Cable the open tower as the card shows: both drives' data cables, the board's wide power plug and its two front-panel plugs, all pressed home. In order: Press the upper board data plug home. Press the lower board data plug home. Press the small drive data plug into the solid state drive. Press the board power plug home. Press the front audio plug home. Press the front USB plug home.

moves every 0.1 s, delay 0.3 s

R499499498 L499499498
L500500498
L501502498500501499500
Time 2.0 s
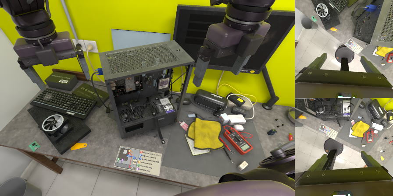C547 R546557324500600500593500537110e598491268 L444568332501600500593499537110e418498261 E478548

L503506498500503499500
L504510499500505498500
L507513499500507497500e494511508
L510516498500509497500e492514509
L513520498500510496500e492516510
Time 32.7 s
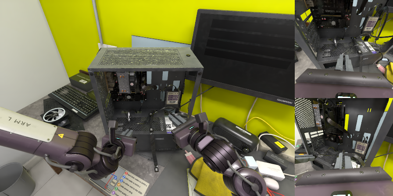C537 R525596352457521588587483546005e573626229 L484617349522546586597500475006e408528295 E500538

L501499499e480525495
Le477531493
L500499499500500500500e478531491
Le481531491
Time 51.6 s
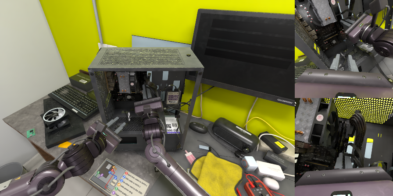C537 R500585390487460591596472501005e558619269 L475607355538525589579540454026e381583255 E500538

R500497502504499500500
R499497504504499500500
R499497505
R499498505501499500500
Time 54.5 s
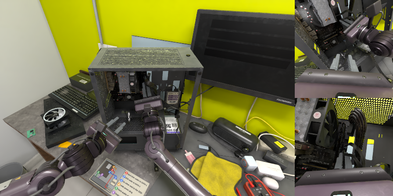C537 R500584393486454588596474501005e556618272 L475607355538525589579541454026e380583256 E500538

R501503501
R501503499
R501503497
R502503496
hold
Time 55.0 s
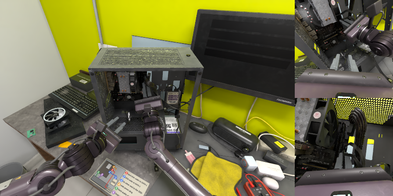C537 R500584392486455588596474501005e557618272 L475607355538525589579541454026e381584255 E500538

hold
hold
hold
hold
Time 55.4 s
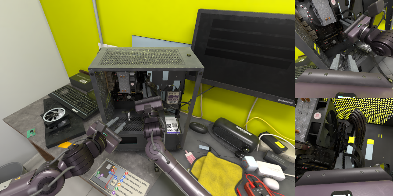C537 R500584392486455588596473501005e557619271 L475607355538525589579541454026e381583255 E500538

R501499498
hold
hold
R501498500
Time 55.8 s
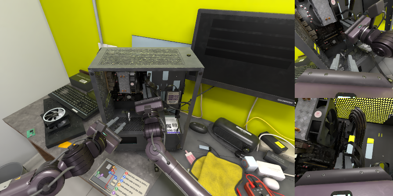C537 R500585391486456589596473502005e558619270 L475607355538525589579540454026e381583255 E500538

R501498502
R501499503
R501499503
R501499503
R501499504 L501500500
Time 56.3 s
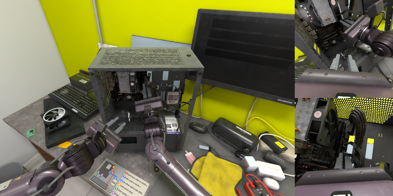C537 R500585392486456589596473502005e557618271 L475607355538525589579541454026e381583255 E500538

hold
R502499504
hold
hold
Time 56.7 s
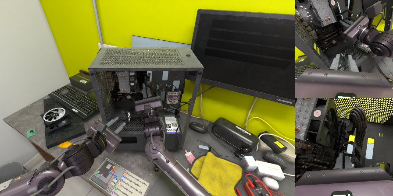C537 R500585393486455588596473502005e557618272 L475607355538525589579541454026e381584256 E500538

hold
R502499501
R502498498498501500500
R501498497497501500500
R501497496497500500500
R501497496497500500500
R501499497497501500500
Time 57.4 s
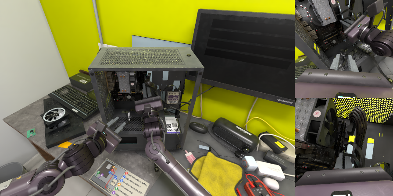C537 R500585392487458590596473502005e557619270 L475607355538525589579540454026e381583255 E500538

hold
hold
hold
hold
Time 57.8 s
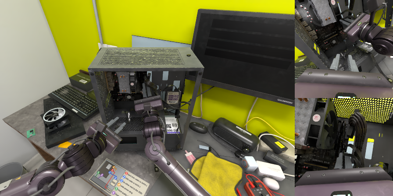C537 R500584391488461591596473502005e557619270 L475607355538525589579540454026e381583255 E500538

hold
R502498499
hold
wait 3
R500500500
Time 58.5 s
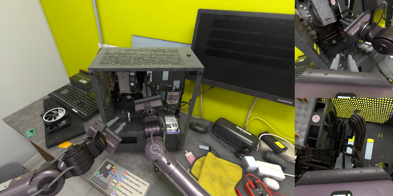C537 R501584391487461591596473502005e557619270 L475607355538525589579541454026e381583255 E500538

R500500502
R501500503
R501501504
R501501504499500500500
hold
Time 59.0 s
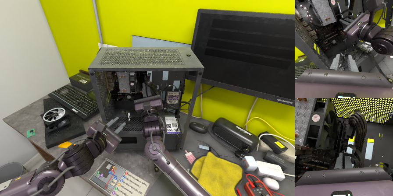C537 R500584392488460591596474502005e557619271 L475607355538525589579541454026e381583255 E500538

hold
hold
R502501499 L501495499496500498490
R502501493 L500490497492499497500
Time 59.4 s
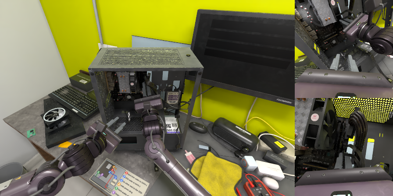C537 R500584393487460591597474502005e556619271 L475607355538525589579541454026e381584256 E500538

R502503487496502502500 L499487496491498497500
R502505482494504503500e497505489 L501487495491498496500
R502506478493506503500 L500487495491498496500
R503511476491507503500 L501488495490499496500
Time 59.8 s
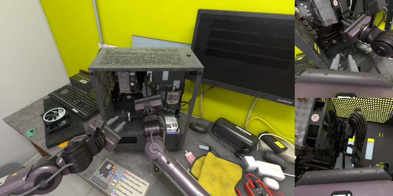C537 R501585391488462592597474502005e557620268 L475604354538531587581534452026e379580255 E500538

R502514475491508503500 L501489496490498496500
R502516474493508502500 L503489497490497496500
R503516472497508500500 L507489498489496495500
R504514470500508498500 L512490499488495494500e516504532
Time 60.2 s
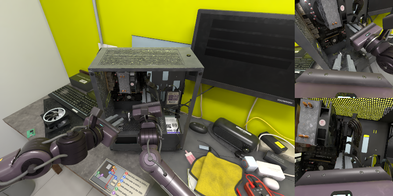C537 R501589381498473596598479496005e553623261 L475599353538541583584522450016e379577259 E500538

R504513470503507497500 L516490501487493493500e523504540
R503510471506506496500 L519491502486492492500
R504507476506504497500 L520491502486492492500
R503504482504503498500 L520491501487492493500e529490539
